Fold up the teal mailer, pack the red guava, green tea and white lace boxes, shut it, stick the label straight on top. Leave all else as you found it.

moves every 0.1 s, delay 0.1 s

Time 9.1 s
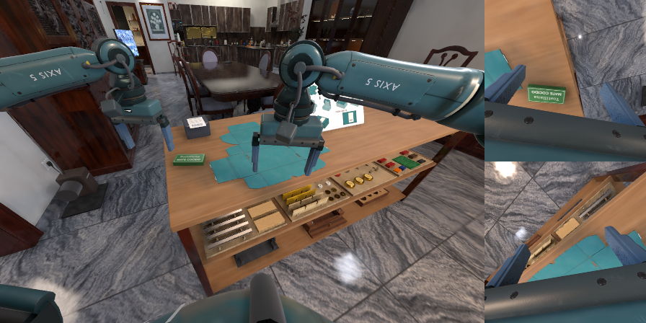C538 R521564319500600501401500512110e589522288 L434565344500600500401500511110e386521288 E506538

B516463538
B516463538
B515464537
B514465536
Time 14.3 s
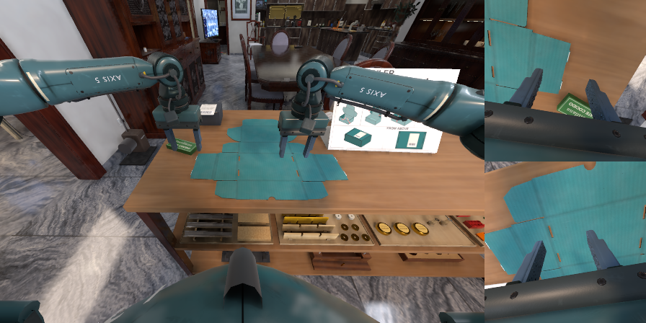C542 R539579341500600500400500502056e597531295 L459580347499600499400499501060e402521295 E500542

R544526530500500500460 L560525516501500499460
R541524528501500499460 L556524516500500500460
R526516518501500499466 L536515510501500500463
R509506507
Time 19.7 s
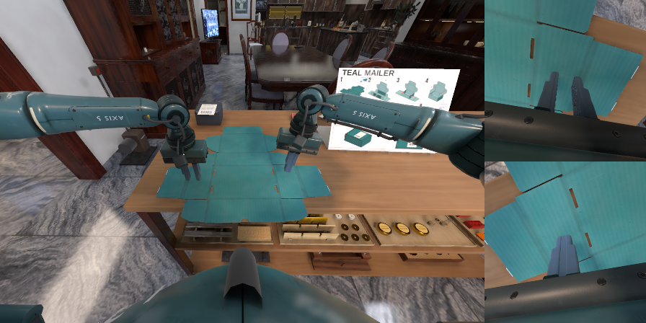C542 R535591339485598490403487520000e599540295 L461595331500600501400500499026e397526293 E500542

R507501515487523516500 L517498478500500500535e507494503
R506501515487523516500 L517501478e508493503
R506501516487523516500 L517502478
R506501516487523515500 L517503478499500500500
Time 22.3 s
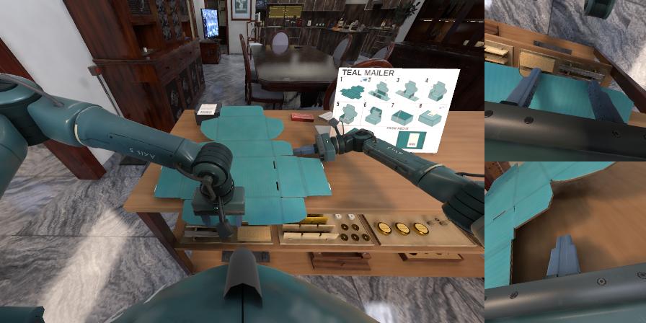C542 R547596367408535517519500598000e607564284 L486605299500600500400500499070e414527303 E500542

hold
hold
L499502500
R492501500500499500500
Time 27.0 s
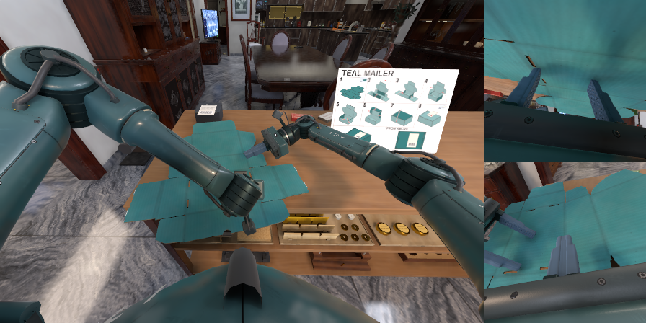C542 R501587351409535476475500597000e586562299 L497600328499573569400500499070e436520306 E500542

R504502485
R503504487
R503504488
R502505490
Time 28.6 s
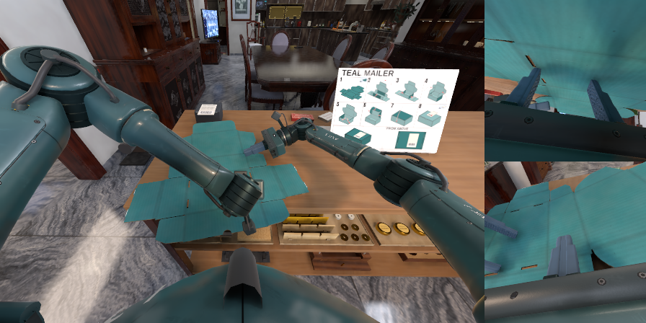C542 R501591360407534485484500599000e582564300 L497600328499573569400500499070e436520306 E500542

hold
hold
hold
R514500504500502500500 L502510501497501499500
R528499506500505500500 L505509502497502499500
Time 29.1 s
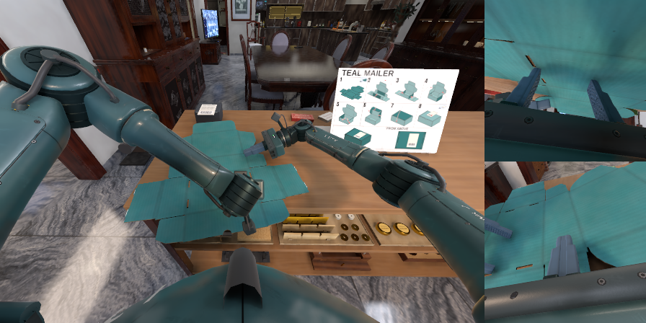C542 R500592361407534486485500599000e582565300 L497600328499573569400500499070e436520306 E500542

R536499508500506500500 L511509504498504500500
R535499508499505500500 L516509506498506500500
R536498508499505500500 L520509508498507500500
R536498508500506500500 L522509510498508500500
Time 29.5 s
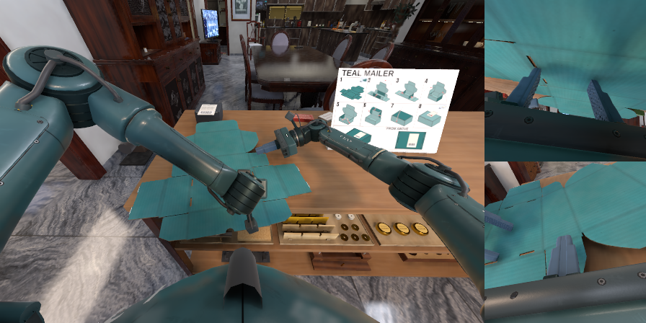C542 R513591363406534493493500600000e590564297 L500600329502573568400500503069e437520306 E500542

R535498508500505500500e516494492 L522509509498508500500
R535499508500505500500e515494492 L520509508498507500500
R535498508500505500500e513495493 L517509508498506500500
R535499508500505500500 L514509506498505500500
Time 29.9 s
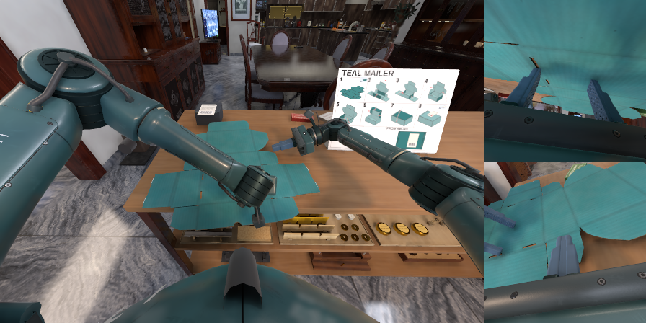C542 R528589366406534501501500600000e597562293 L508600333509573568401500513070e441521306 E500542

R535499509500506500500 L510509504498504500500
R533499507499505500500 L507509502
R522500505499503501500
L502509501
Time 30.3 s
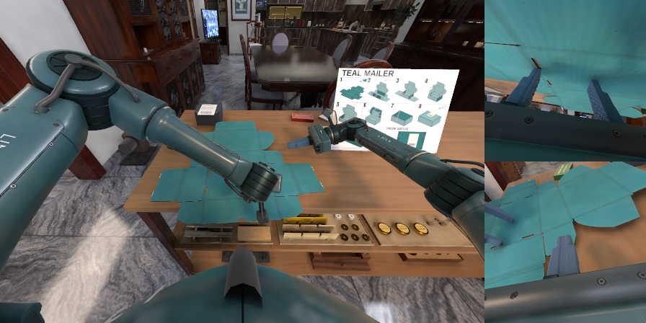C542 R543589369406535508508500600000e601561290 L512601335512573567402500518070e442522307 E500542

R500501501500500500500
hold
hold
hold
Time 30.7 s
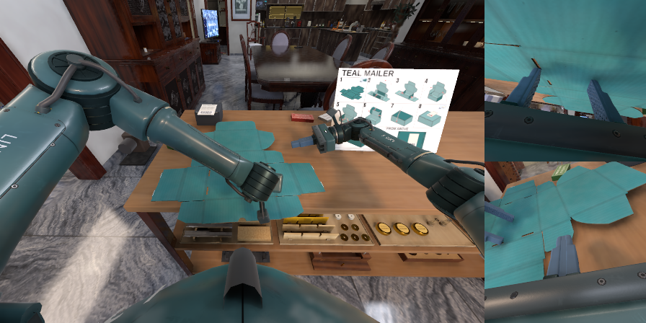C542 R545588369406534509509500600000e601561290 L512601335512573567402499518070e443522307 E500542

hold
R500502501
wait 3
L503509500498502500500
L504509499498504500500
L505509498498505500500
L505509497498505500500
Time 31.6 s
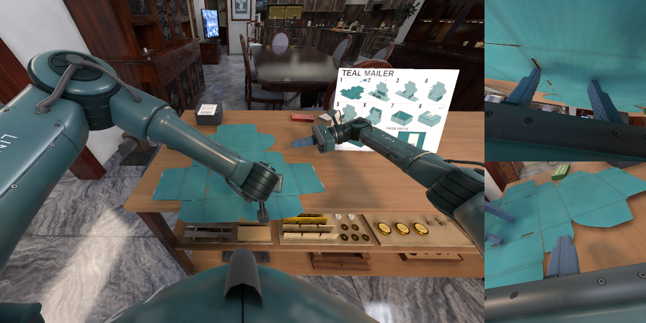C542 R545588369406534509509500600000e601561290 L513601335513573567402499519069e442522306 E500542

L505509496498505499500
hold
hold
hold
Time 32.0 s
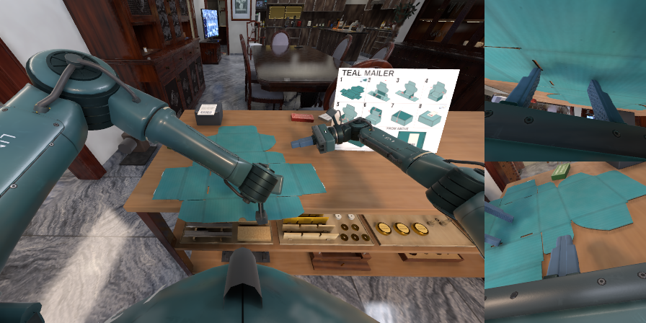C542 R545589369406534509509500600000e601561290 L514601334515573567403499523070e442521306 E500542

R499504502500499500500 L497491491493501500500
R498508504500498500500 L489477482488499500500
R497509504500498500500 L476477473482495501500
R496508503 L466492464477492502500
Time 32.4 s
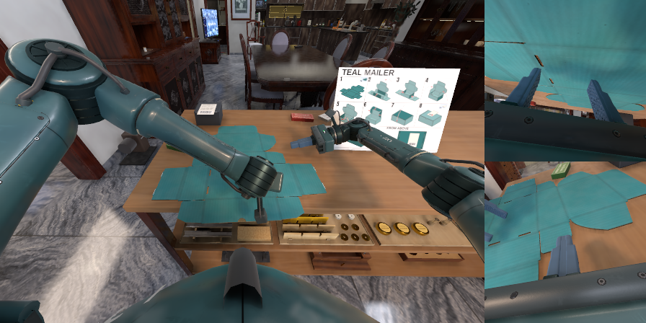C542 R544590370406534507508500600000e599561291 L512596330514578561403500523070e438517305 E500542

R498510502500499500500 L463501460474490503500
R499510501 L463503458474490503500
R500510501 L462504457473490503500
R499508500 L463505458474491503500e467507493
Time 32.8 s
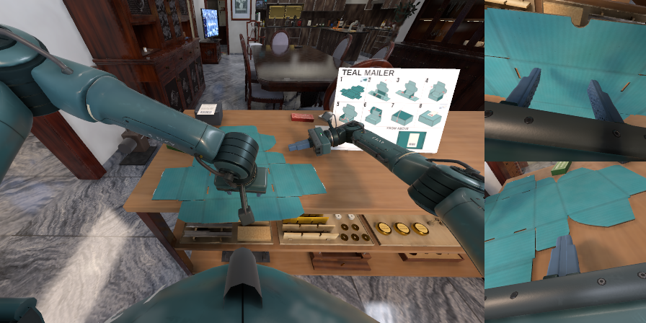C542 R543594371406534506506500600000e595563293 L497594315505594533400503509070e425514302 E500542

R500507500 L469514465478492502500e474511495
R500505500 L477523473483494502500e483515499
L487523484490496501500
R500501500 L496516494
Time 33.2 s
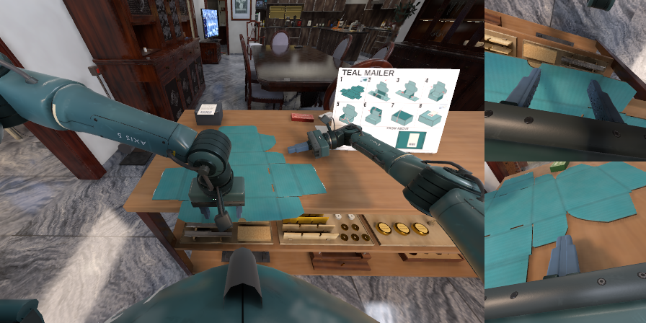C542 R543597371406534506506500600000e594564294 L485600300501600503400501497070e414519300 E500542

L499512499
L500512499
L500510499
hold
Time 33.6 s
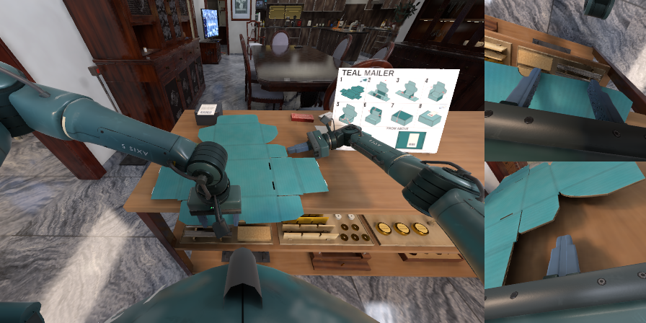C542 R543597371406534506506500600000e594564294 L484605299501600501400501495070e414522301 E500542

hold
hold
hold
hold
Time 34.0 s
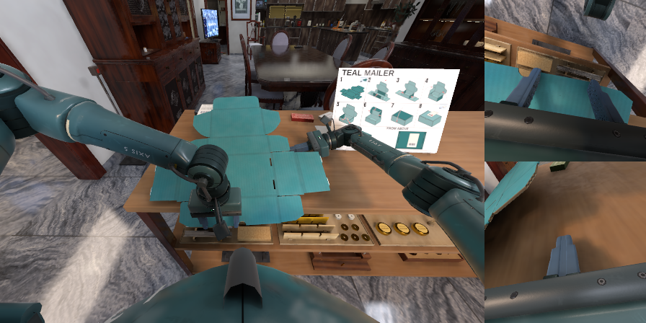C542 R543597371406534506506500600000e594564294 L484606299501600500400501496070e414523302 E500542

R500499500
hold
hold
hold
R485500499
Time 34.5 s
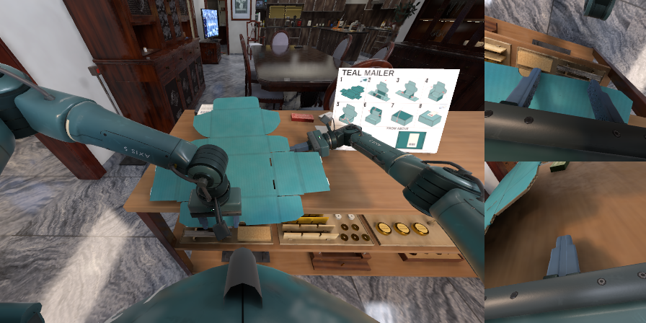C542 R543596371406534506506500600000e594564294 L484606299501600500400501496070e414523302 E500542

R470500498
R462500498
R463500498 L499500501
R463500498 L499496501
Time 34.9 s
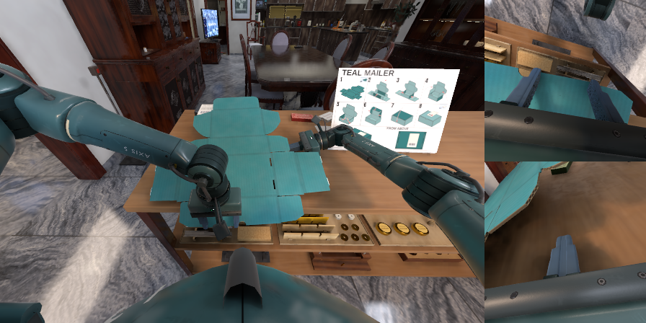C542 R533596370406534506506500600000e594565293 L484606299501600500400501496070e414523302 E500542

R466500499 L499492501500500501500
R478499499 L500490501
R492500500 L500487503501500501500
L503474509506500501500
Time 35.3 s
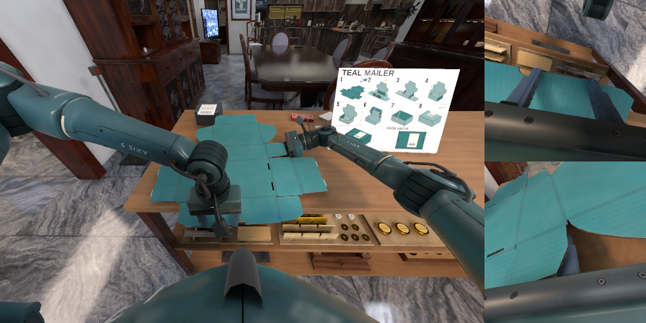C542 R520596370406534506506500600000e591566295 L484603298500600500400500496070e414521301 E500542

L505464517512500501500
L509471527519500501500e512473494
L512486535525500501500
L514494539528500501500
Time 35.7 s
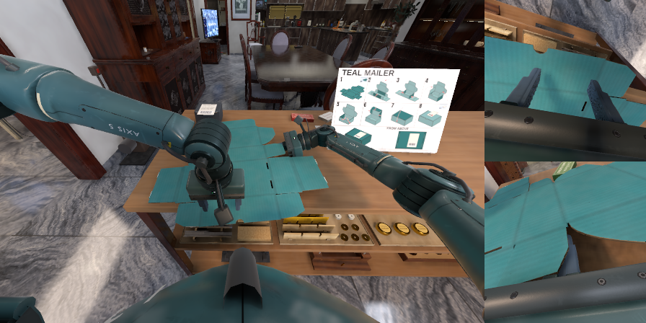C542 R520596370406534506506500600000e591566295 L486592305499599516400500496070e416513299 E500542

L514496540529500501500
L514502539529500501500
L513510536527500501500
R500500500 L509521523518500500500
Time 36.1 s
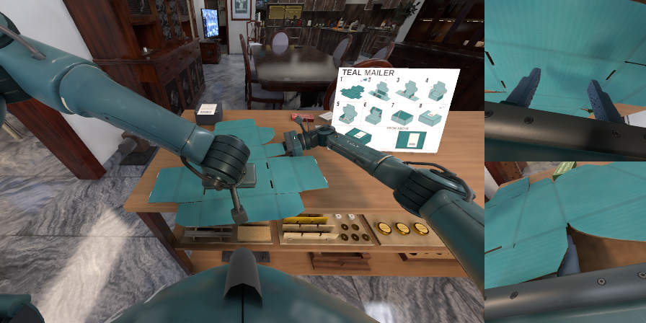C542 R520596370406534506506500600000e591566295 L491590322497584554400499496070e427509300 E500542

L504529510508500500500
L501528502
L500521500501500500500
L500515499
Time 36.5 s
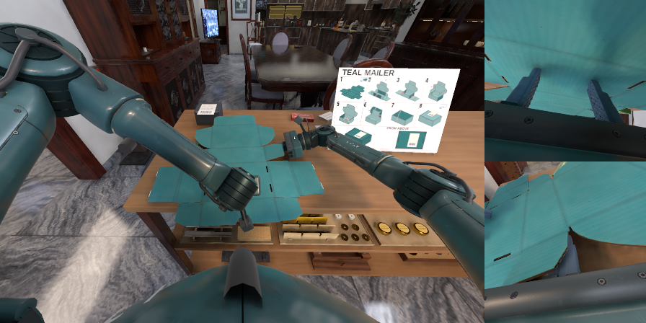C542 R520596370406534506506500600000e591566295 L494599328497574567400500496070e436516304 E500542

hold
hold
hold
R494493495500497501500
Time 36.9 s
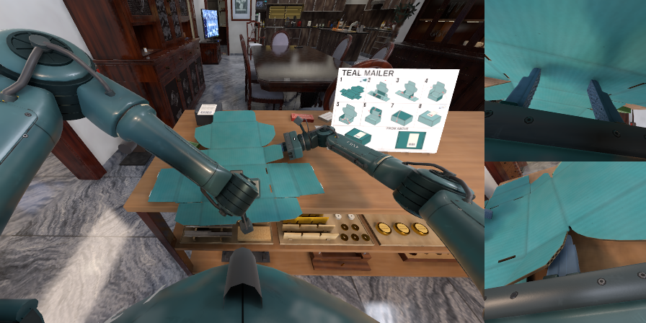C542 R520597370406535506506500600000e591566295 L494600329497572569400499496070e437516305 E500542

R490489489500494501500
R488486485499493500500e503491502
R489486485499493500500
R492487485499492501500
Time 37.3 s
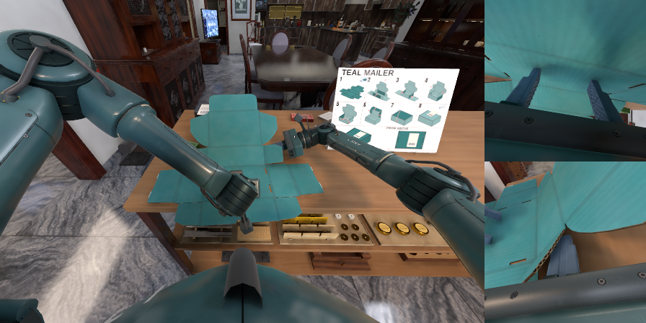C542 R518593367406535501501500600000e592564295 L493600329496572569400500495070e436517305 E500542

R493488484499492501500
R494489482500492501500
R497492481500493500500
R499495481
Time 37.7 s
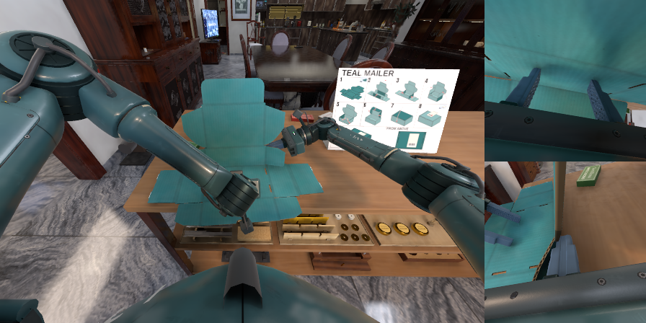C542 R517588361406534492491500600000e594562295 L494601329496572569400500495070e437517305 E500542

R500498482499498500500
R501500482
R501502483
R500503483 L500512499
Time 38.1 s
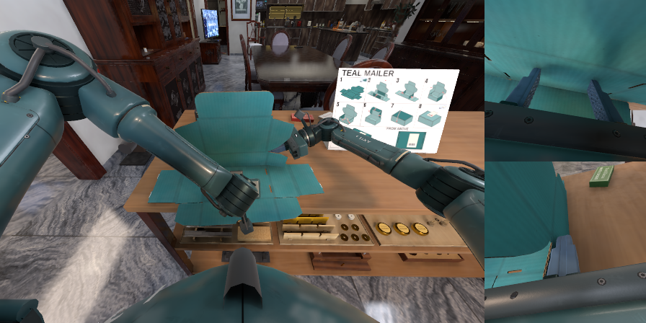C542 R517586354407535489488499599000e599562291 L494600328497572569400500496070e437517305 E500542

R499505483
R499506484
R499507487
R500503500
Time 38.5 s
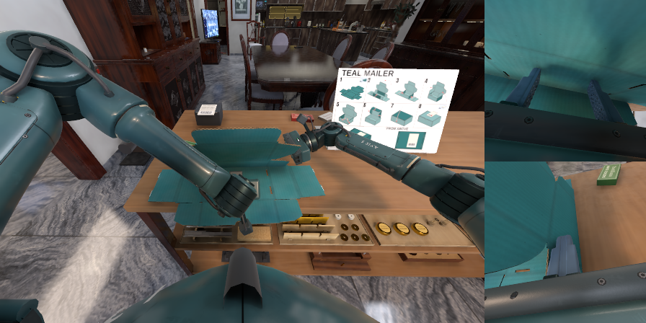C542 R517587348407534489488499599000e603563288 L494601328497572569400500496070e436517305 E500542

R500499509
R499498517
R499501522
R499503524500501500500
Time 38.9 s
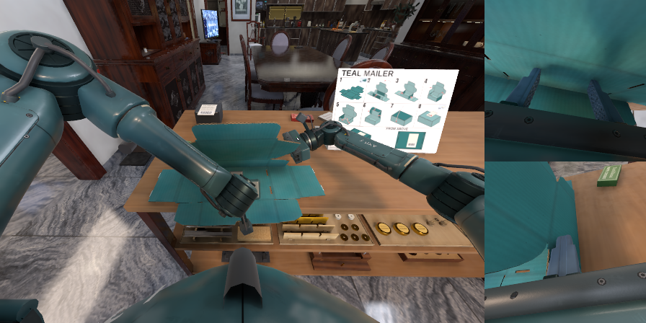C542 R517586351407534488487500599000e601563290 L494601328497572569400500496070e437517305 E500542

R499506524500502500500
R500510523500505500500
R501512523500507499500
R502513518500507499500
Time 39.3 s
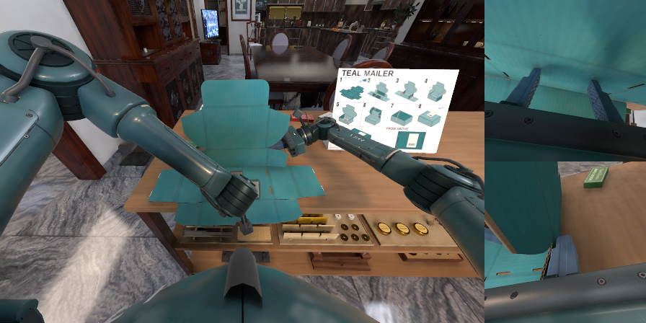C542 R516588360406534491490500600000e594563295 L494601328497572569400500496070e437517305 E500542

R501511513500506500500
R501508507
hold
hold
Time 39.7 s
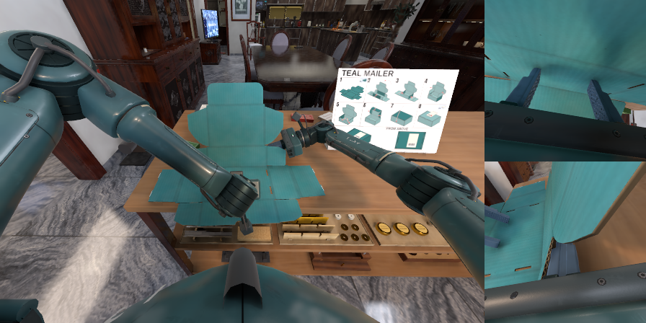C542 R517592365406534498498500600000e592565295 L494601328497572569400500496070e437517305 E500542

hold
hold
hold
R500502502
hold
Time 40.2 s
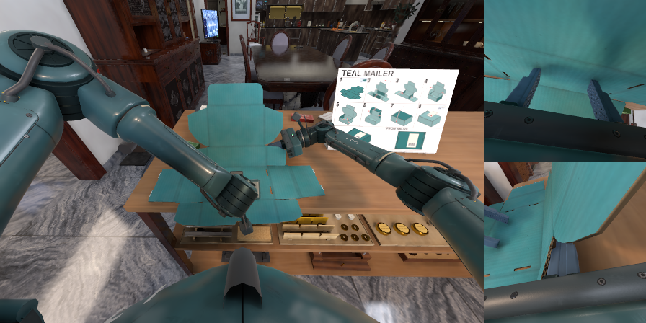C542 R517592365406534498498500600000e592565295 L494601328497572569400500496070e437517305 E500542

hold
hold
R530505497499496500500
R555508490499493500500e513496496
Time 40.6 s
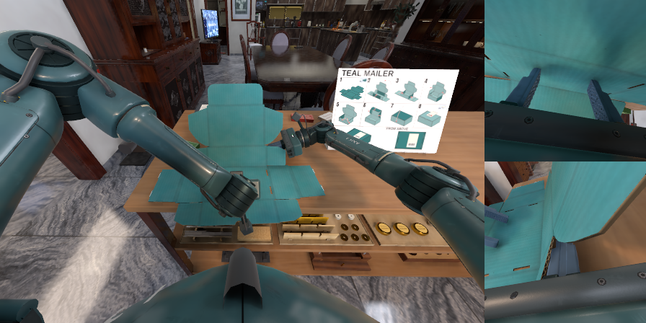C542 R517592365406534498498500600000e591565295 L494601328497572569400500496070e437517305 E500542

R548503482500494500500
R518494475500496500500
R499491472500497500500
R492492474499499500500
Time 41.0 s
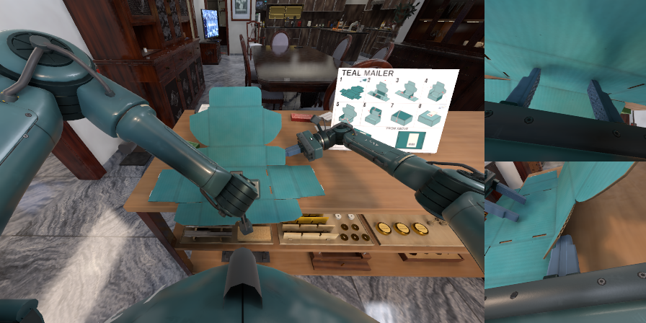C542 R532592358406534491491500600000e600563291 L494600328497572569400500496070e437517305 E500542

R486494478499503500500
R483496483500507500500
R479497488500509500500
R477498493500509501500
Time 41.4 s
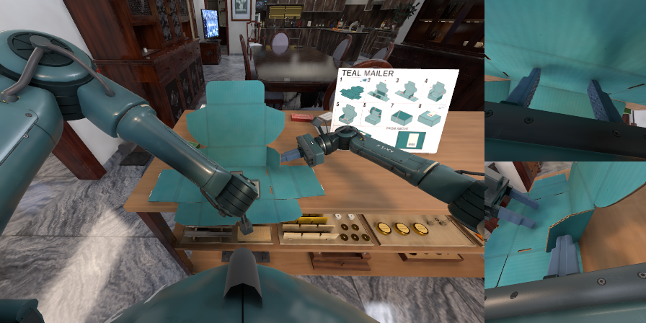C542 R527589349406535495495500600000e609563283 L494600328497572569400500496070e437517305 E500542

R476499498500509501500
R477502501500509500500
R480504505500509500500
R483505507500509500500
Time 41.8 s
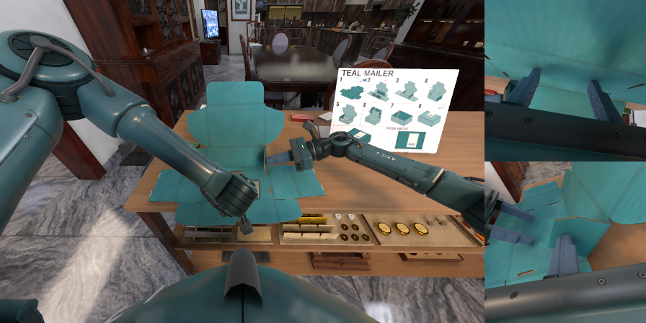C542 R518588347406534508508500600000e611563280 L494600328497572569400500496070e437517305 E500542

R486506508499508500500e497499504
R489506508499506500500e496499505
R491506509e494501506
R493506508500501500500e494502505
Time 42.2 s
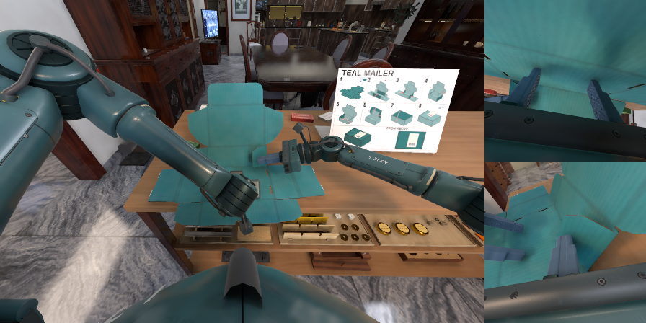C542 R512590350408534518520500598000e610563282 L494600328497572569400500496070e437517305 E500542

hold
hold
hold
hold
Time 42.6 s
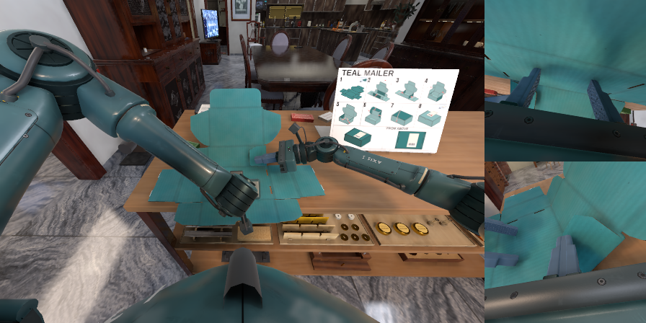C542 R510591351408534519520500598000e608563283 L494600328497572569400500496070e437517305 E500542

R519491494500493500500 L494500498492502492460
R534479487500486499500 L490489494488504484460
R524467487499487492500 L485487490486506478460
R498462491499490485500 L486490487486508476460e425505475
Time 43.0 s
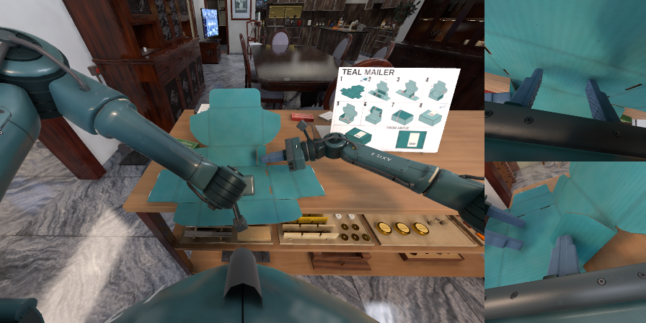C542 R517587348407535511511500599000e611562280 L492598327507578562400510498059e426515302 E500542

R477463495500494479500 L484496488485508475460e429512469
R465471497500496476500 L484497488484508475460
R458489496500498474500 L484496486484508475500
R457508497500498473500 L485495485485508476500e451519460
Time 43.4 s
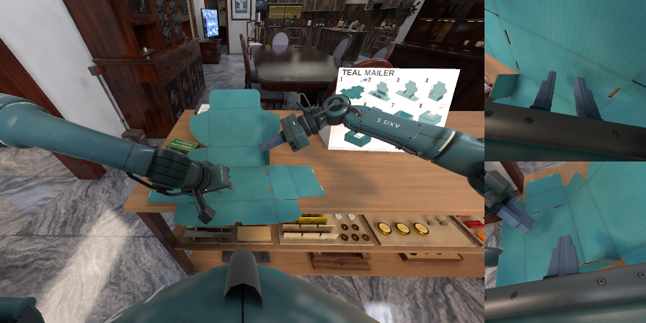C542 R510573345419559501501499600000e606545289 L486596321541581542410544503023e396519290 E500542

R461520497500498475500 L486495485487507477500e459526462
R465523497501498478500 L487495484488507479500e463534463
R468527497501499480500 L487496476490507481500e468538461
R468533497500499479500 L486498459492509482500
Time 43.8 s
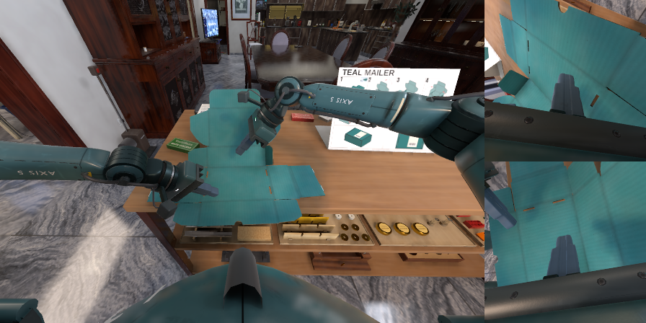C542 R493579344445584499498500600000e586533301 L480593315569569522430571499000e378529274 E500542

R471539497500499481500 L485501447493509482500
R483540498501499489500 L487507447495508484500
R495534499e487511503 L491512458497505487500
R501521500 L497512477499502492500
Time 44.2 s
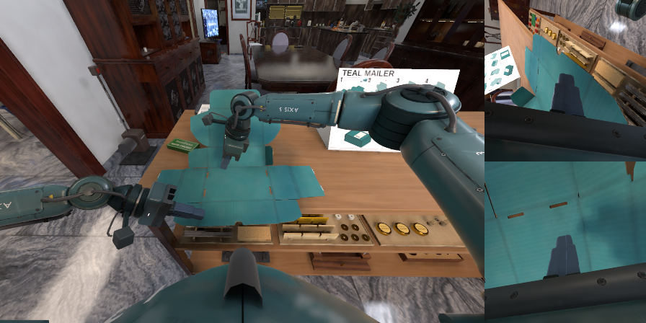C542 R482595343468595499496500600000e566533307 L474594296586550507450586498000e367543253 E500542

R500508499 L499511493500500496500
R500505499 L501510499500500498500
R500506499 L501510500500500498500e501516496
R500508498 L500510500500499498500e501520492
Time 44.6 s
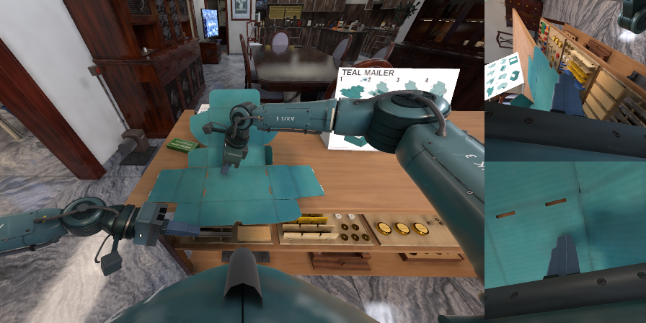C542 R482599343467594500497499600000e565534307 L473598290590543506457590497000e365546248 E500542

R500509498 L500510501e501520491
R500510497 L500510501500499498500e501517492
R500511497 L499509501500499498500e502516492
R500512497 L499506501e501511494
